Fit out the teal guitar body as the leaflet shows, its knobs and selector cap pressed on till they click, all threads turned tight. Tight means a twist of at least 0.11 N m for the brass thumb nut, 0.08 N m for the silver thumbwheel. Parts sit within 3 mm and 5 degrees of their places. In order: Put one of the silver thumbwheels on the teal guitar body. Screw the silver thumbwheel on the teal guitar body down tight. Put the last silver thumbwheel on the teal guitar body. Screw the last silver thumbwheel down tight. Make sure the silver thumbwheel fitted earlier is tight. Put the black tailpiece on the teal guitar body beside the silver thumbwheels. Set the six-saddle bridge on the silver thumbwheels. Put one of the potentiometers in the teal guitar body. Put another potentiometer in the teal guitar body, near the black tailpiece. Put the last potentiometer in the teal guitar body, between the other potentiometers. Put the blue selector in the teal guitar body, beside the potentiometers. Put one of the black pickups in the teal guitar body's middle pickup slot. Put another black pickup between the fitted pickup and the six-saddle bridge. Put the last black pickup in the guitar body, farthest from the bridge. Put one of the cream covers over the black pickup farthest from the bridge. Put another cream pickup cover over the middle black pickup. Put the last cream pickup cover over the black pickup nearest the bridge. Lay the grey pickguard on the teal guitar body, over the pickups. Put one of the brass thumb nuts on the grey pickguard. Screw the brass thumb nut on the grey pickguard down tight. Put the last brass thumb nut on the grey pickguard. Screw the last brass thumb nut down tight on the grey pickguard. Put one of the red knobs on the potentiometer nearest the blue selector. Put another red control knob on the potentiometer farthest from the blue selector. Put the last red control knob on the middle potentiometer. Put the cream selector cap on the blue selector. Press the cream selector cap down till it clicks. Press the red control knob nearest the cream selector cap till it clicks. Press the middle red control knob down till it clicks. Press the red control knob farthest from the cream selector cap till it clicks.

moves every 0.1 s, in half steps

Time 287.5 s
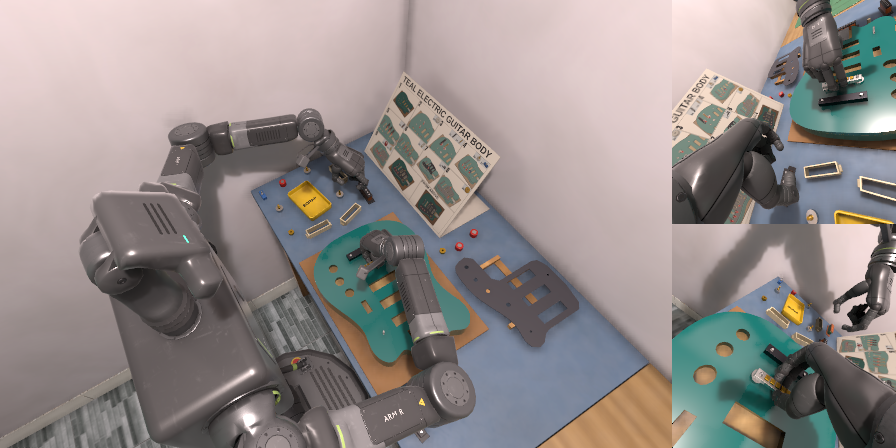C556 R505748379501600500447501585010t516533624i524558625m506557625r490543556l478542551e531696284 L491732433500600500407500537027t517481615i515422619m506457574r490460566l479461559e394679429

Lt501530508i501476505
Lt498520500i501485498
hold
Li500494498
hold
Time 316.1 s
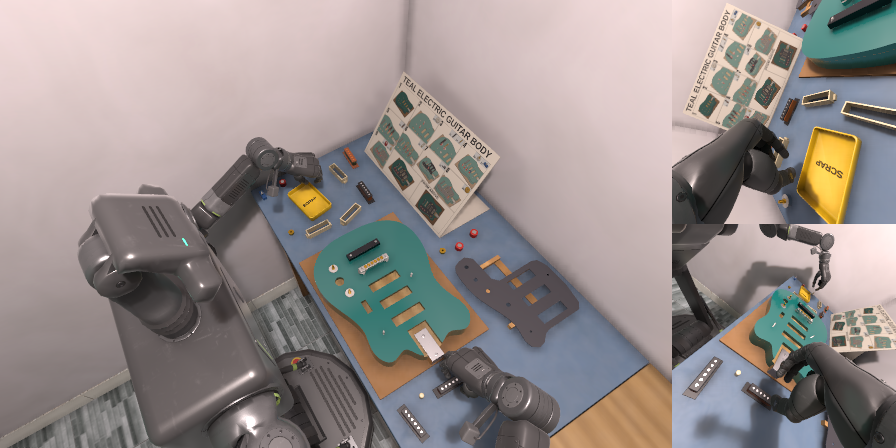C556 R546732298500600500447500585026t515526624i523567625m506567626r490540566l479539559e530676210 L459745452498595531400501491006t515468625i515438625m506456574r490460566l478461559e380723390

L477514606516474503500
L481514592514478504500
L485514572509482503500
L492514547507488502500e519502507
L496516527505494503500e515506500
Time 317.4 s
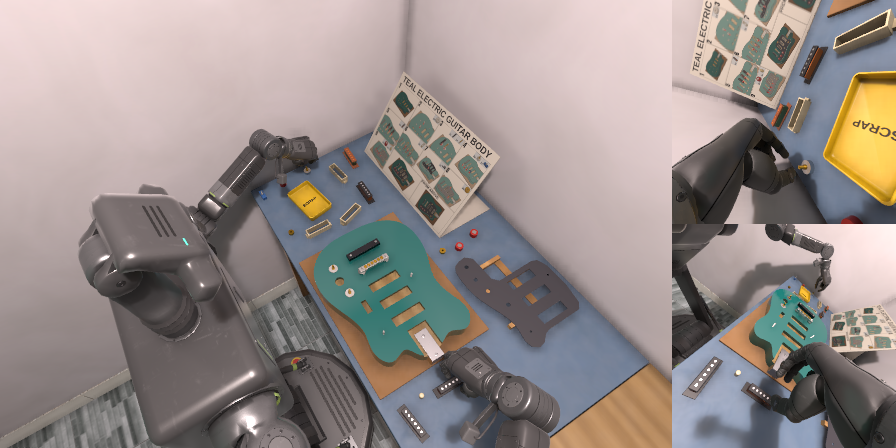C556 R546732298500600500447500585026t515526624i523567625m506567626r490540566l479539559e530676210 L454750474489591539403500475006t515468625i515438625m506456574r490460566l478461559e385722395

L501498497
hold
hold
hold
L499510504t501501500
L498522507502498499500
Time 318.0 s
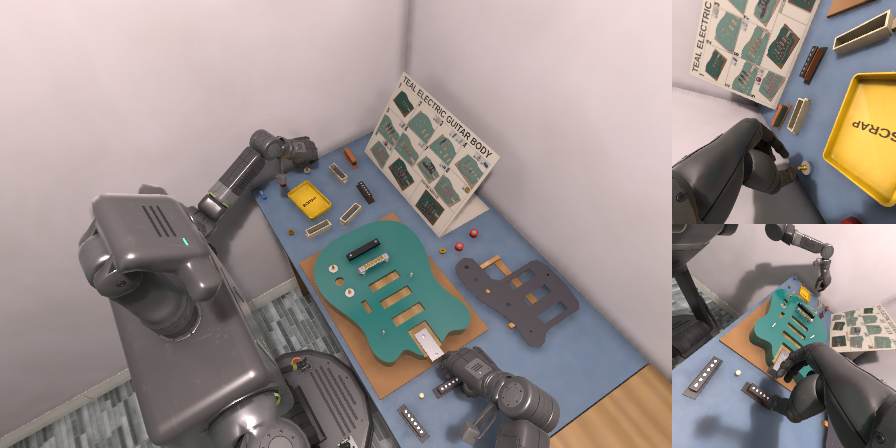C556 R546732298500600500447500585026t515526624i523567625m506567626r490540566l479539559e530676210 L455751474489591539403500475006t515468625i515438625m506456574r490460566l478461559e386722395

L496528508t500501500
L496528508
L497526509
L497522509499500498500
L498514507
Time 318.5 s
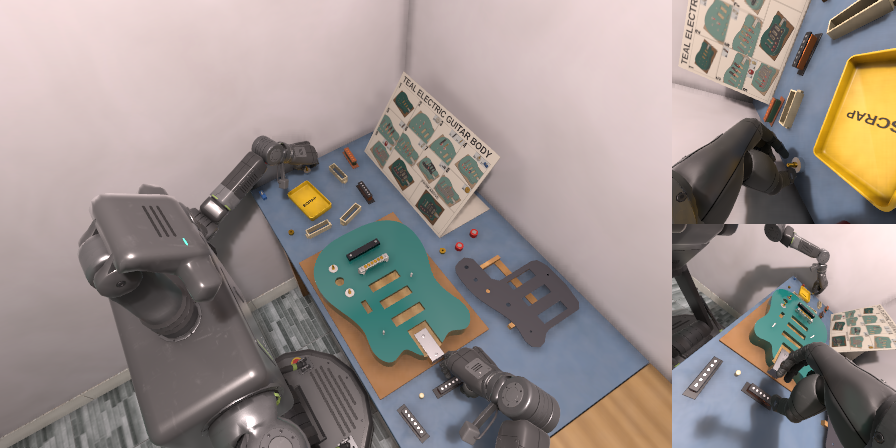C556 R546732298500600500447500585026t515526624i523567625m506567626r490540566l479539559e530676210 L454758476490591540404500474007t515469625i515438625m506456574r490460566l478461559e386723394

L499508503
hold
L500500500
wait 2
Lt500497500i500501501
Lt500494500i500503501
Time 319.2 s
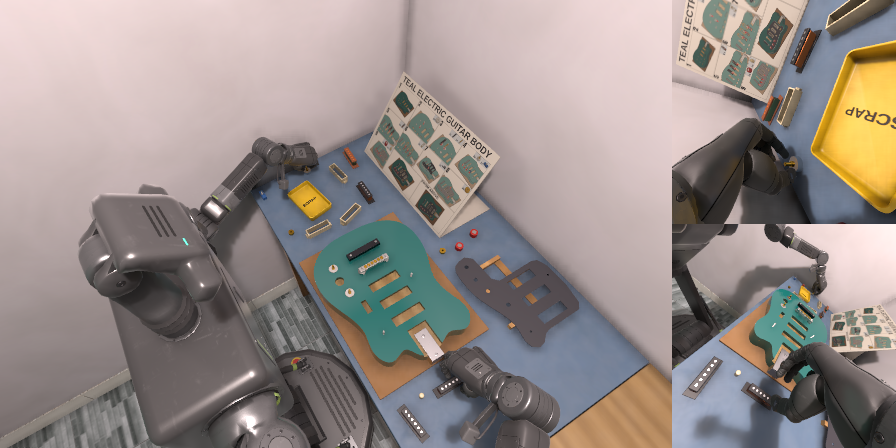C556 R546732298500600500447500585026t515526624i523567625m506567626r490540566l479539559e530676210 L454759477490591539404501474007t515469625i515438625m506456574r490460566l478461559e386723394

Li500504500
Lt500495500i501507500
Lt500495500i501507500
Lt500495500i501506500
L499496498t500498499i500503499
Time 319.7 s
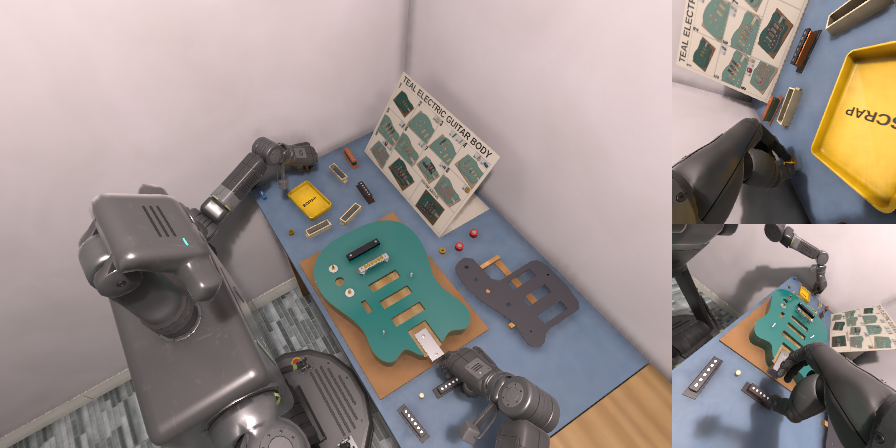C556 R546732298500600500447500585026t515526624i523567625m506567626r490540566l479539559e530676210 L454759477490591539404501474000t515462625i516444627m506457574r490460566l478461559e386723394

L499482498t501495498i501507498l501500500
L500466494500502500500t501490496i502511496m500500497r500500497l501500498
L505452477500510500500t501487495i502513495
L509446457500518500500t501488496m500500497r500500497l501500497
L516448430500528500500t502488496m500500497r500500497
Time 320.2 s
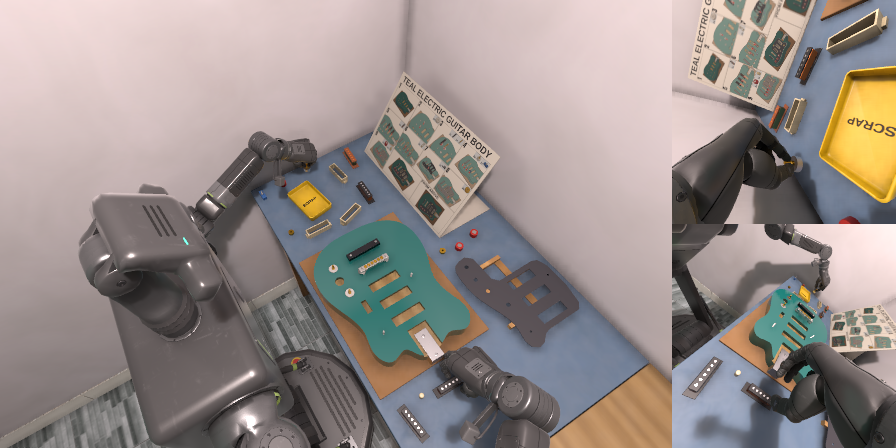C556 R547732298500600499447500585026t515526624i523567625m506567626r490540566l479539559e530676210 L454752473492591540402501479000t515461624i516446626m506456571r490460563l479460557e383721395

L521456407500538500500m500500497l501500498e465496484
L523464394499544498500m500500497r500500497l500500498
L526470389499548498500
L527476387499550498500m500500497r500499497l500500498
L528482384497550499500e478494490
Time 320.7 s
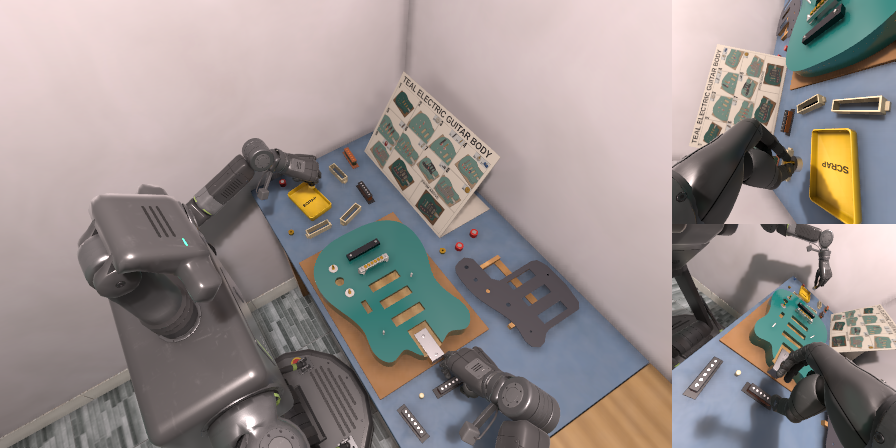C556 R546732298500600500447500585026t515526624i523567625m506567626r490540566l479539559e530676210 L461742447508591541401502516000t515461624i516446626m506456568r490460560l479460554e373719391

L528484384497548499500m500500497r500499497l500499498e487498492
L529486386497548499500e491496497
L529490386497550499500m500499498r500499498e497496503
L529492386497550499500e504498507
L529494386497550499500m500499498r500498499l500499499e512500511
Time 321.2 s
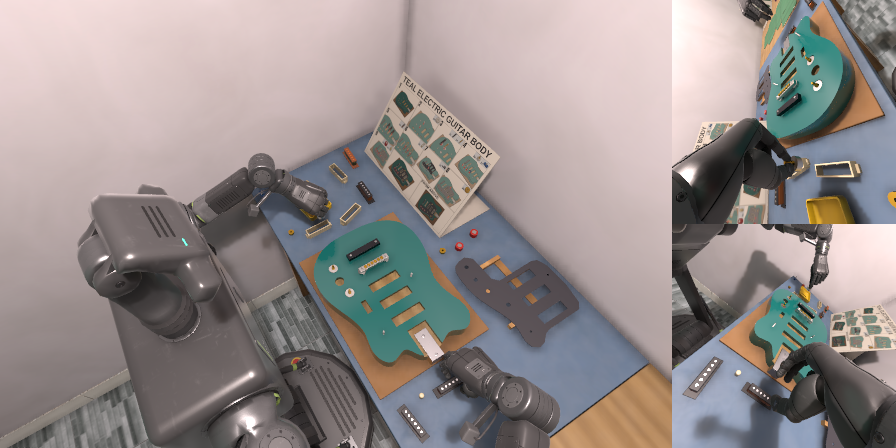C556 R546732297500600500447500585026t515526624i523567625m506567626r490540566l479539559e530676210 L470738413527591531421503561000t515461624i516446626m507455564r490459557l478459552e371719391

L529494388497550499500e521502514
L529498388497550499500e530508514
L529500388497550499500e540512513
L529504394497548499500e547516508
L526508404497544499500e550518505
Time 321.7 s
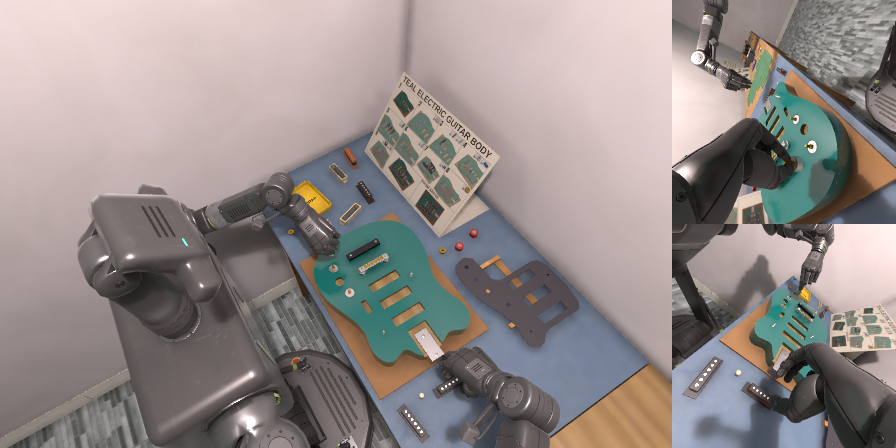C556 R546732297500600500447500585026t515526624i523567625m506567626r490540566l479539559e530676210 L477738382538591515456504590000t515461624i516446626m507455563r490457556l478458551e380721394

L521514420497534499500e543518497
L516520438498526501500e534518494
L510522465498516501500e518512492
L503522484498508501500
L501514496
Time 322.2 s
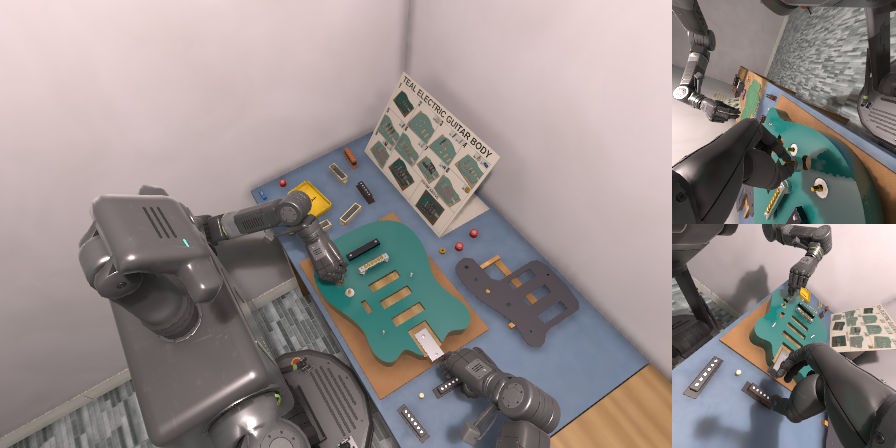C556 R547732297500600500447500585026t515526624i523567625m506567626r490540566l479539559e530676210 L481743368540591505476505597000t515461624i516446626m507455563r490457556l478458551e387724392

hold
L501500502499500498500
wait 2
L498498501
hold
L498502501
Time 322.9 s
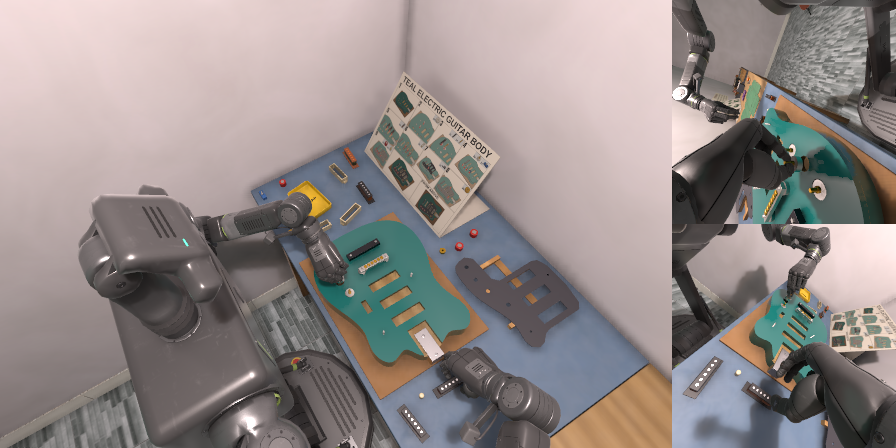C556 R547732297500600500447500585026t515526624i523567625m506567626r490540566l479539559e530676210 L481744367541591505476505597000t515461624i516446626m507455563r490457556l478458551e387725392

L496506501499500503500
L496508501
L499508503
L499508503
L498506501
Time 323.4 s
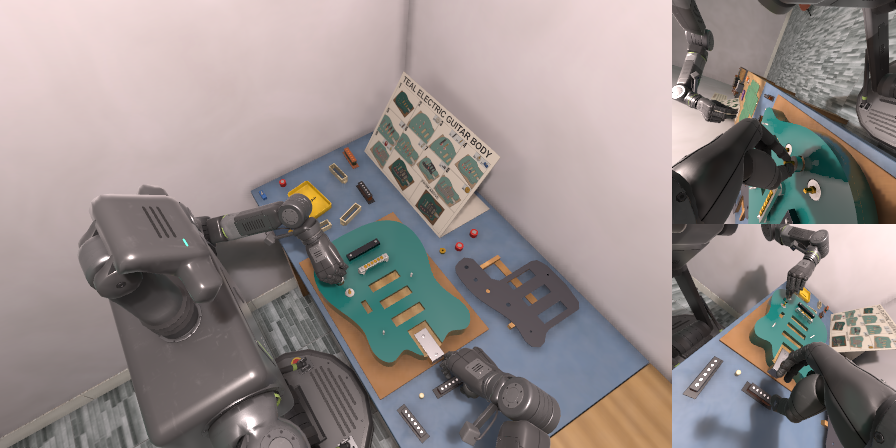C556 R547732297500600500447500585026t515526624i523567625m506567626r490540566l479539559e530676210 L481746368540592505476506597000t515461624i516446626m507455563r490457556l478458551e386725392

L500506500
L500506500
L501508502
L499510503t504488496
L498510501
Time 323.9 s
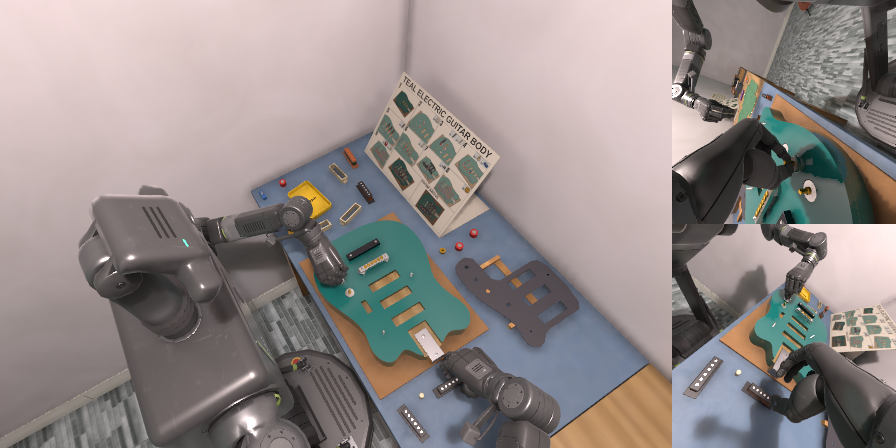C556 R547732297500600500447500585026t515526624i523567625m506567626r490540566l479539559e530676210 L481748368540592505476506597000t515461624i516446626m507455563r490457556l478458551e386725391

L498506501
L501506502
L501502502
hold
hold
